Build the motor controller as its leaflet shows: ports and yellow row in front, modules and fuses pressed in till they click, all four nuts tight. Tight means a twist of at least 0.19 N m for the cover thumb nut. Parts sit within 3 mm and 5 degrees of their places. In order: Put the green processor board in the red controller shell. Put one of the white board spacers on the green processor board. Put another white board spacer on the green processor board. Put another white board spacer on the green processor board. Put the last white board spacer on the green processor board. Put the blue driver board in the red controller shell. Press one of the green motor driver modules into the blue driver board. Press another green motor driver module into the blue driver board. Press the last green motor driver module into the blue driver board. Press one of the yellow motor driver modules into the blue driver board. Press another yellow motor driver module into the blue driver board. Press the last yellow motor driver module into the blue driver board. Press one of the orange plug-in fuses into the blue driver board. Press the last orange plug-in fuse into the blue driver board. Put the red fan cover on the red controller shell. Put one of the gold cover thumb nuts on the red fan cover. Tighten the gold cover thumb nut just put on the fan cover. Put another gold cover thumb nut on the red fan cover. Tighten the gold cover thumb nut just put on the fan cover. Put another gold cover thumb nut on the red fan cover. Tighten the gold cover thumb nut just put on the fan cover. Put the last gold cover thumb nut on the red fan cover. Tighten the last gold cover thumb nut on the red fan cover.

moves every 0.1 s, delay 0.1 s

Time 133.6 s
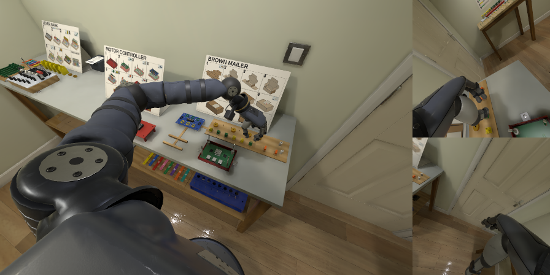C551 R634572226500600500562500578096t515488623i521606624m504606625r487607622l472604602e604583156 L546621357504600498402505522017t515469624i524437625m506437625r490460566l479461560e441572353 E538550

L547500501501466501500
L547500501501466501500
L548500501500466501500
L547503502500466502500e557504493
L544507502500467502500e558505488
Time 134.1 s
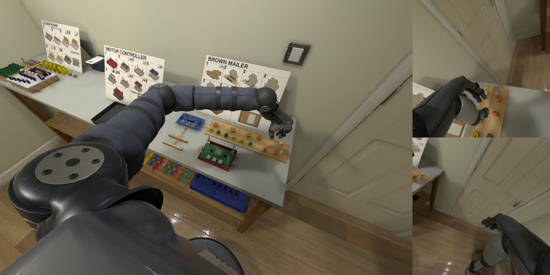C551 R634572226500600500562500578096t515488623i521606624m504606625r487607622l472604602e604583156 L571621357502600499408502461017t515469624i524437625m506437625r490460566l479461560e464574354 E538550

L537515501501472501500e550508485
L525525500501481501500e536511485
L513532501500489501500
L505532501
L501529500
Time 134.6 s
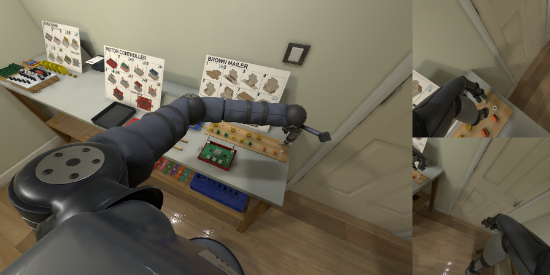C551 R634572226500600500562500578096t515488623i521606624m504606625r487607622l472604602e604583156 L585632358500600499428499430017t515469624i524437625m506437625r490460566l479461560e486578347 E538550

L499525500
L500518500501500500500
hold
hold
L499500500
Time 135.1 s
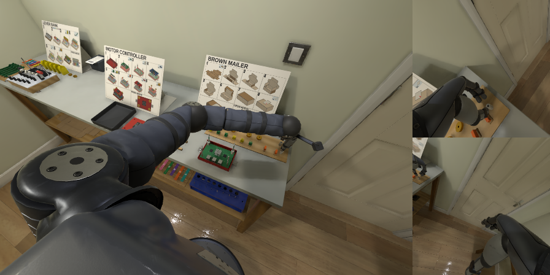C551 R634572226500600500562500578096t515488623i521606624m504606625r487607622l472604602e604583156 L586641358500600500428500430017t515469624i524437625m506437625r490460566l479461560e487583344 E538550

hold
L499504500
L499511500
L499516500
L500516500
L500511500
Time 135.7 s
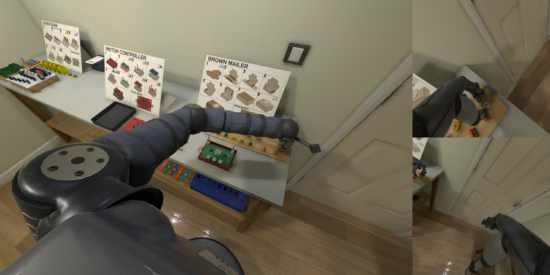C551 R634572226500600500562500578096t515488623i521606624m504606625r487607622l472604602e604583156 L585645358500600500428500430017t515469624i524437625m506437625r490460566l479461560e487585344 E538550

L500505499
hold
L500500500
hold
Lt500496500i500505500m500505500
hold
